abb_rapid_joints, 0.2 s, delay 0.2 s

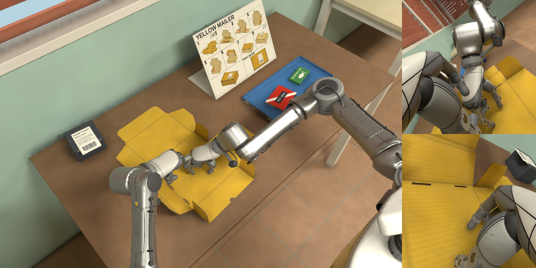R joints 79 42 -87 106 54 -46 50, 657 10 799, 0 0 -100, 70 71 0, 28, tips 14 21 134, 16 82 135, 7 47 80, -11 43 72. L joints 52 46 -22 99 107 -76 -38, 641 122 949, 3 -37 -93, 0 93 -37, 18, tips 16 -27 122, 18 -75 124, 7 -47 80, -11 -43 71. Torso joints 591. Base. Camera 187 486 1901, 43 -43 -79, -71 -70 0
T_ROB_R: MoveAbsJ [78.5,42.2,-87.0,105.6,53.7,-45.8,49.7], vmax, fine, tool0;
T_ROB_R: g_MoveTo 27.5;
T_ROB_R: Set_thumb [13.6,20.6,134.2];
T_ROB_R: Set_index [16.1,81.6,135.4];
T_ROB_R: Set_middle [6.7,47.1,80.1];
T_ROB_R: Set_ring [-10.9,43.4,71.9];
T_ROB_L: MoveAbsJ [52.3,45.7,-22.4,99.1,106.9,-76.0,-38.5], vmax, fine, tool0;
T_ROB_L: g_MoveTo 17.8;
T_ROB_L: Set_thumb [15.8,-26.8,122.4];
T_ROB_L: Set_index [17.6,-75.0,123.9];
T_ROB_L: Set_middle [6.5,-46.6,80.4];
T_ROB_L: Set_ring [-10.9,-43.3,71.2];
Set_torso [591.3];
Set_base [0.0,0.0,0.0];

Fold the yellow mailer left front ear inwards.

T_ROB_R: MoveAbsJ [77.7,41.8,-87.4,104.8,53.0,-45.5,49.8], vmax, fine, tool0;
T_ROB_R: g_MoveTo 29.2;
T_ROB_R: Set_thumb [13.6,22.0,134.4];
T_ROB_R: Set_index [16.1,86.6,136.4];
T_ROB_R: Set_middle [6.6,47.2,79.6];
T_ROB_R: Set_ring [-10.9,43.5,71.9];
T_ROB_L: MoveAbsJ [47.3,52.5,-28.6,120.8,93.3,-74.3,-26.4], vmax, fine, tool0;
T_ROB_L: g_MoveTo 17.2;
T_ROB_L: Set_thumb [16.3,-27.5,121.8];
T_ROB_L: Set_index [17.6,-74.5,124.0];
T_ROB_L: Set_middle [6.5,-46.6,80.5];
T_ROB_L: Set_ring [-10.9,-43.4,71.1];
Set_base [0.0,0.1,0.0];
